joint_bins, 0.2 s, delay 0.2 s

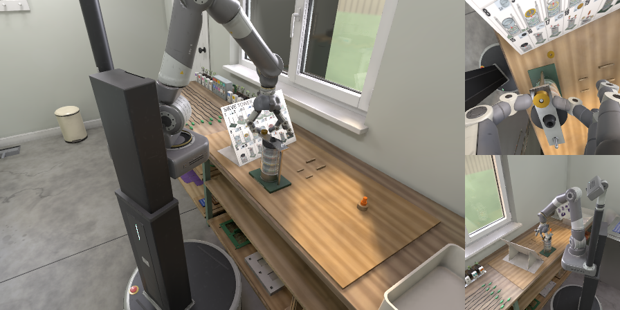R joints 57 11 36 128 -22 51 9, 423 -157 229, 0 1 -100, 79 -61 0, 33, tips 0 -30 158, 30 105 172, 0 27 160, -30 107 171. Torso joints 804. Base. Camera -479 -742 780, 64 55 -53, 65 -76 0

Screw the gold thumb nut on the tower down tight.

139 131 141 128 122 129 56 55 128 129 128 128 132 125 128 128 128 128 129 127 128 128 128 128
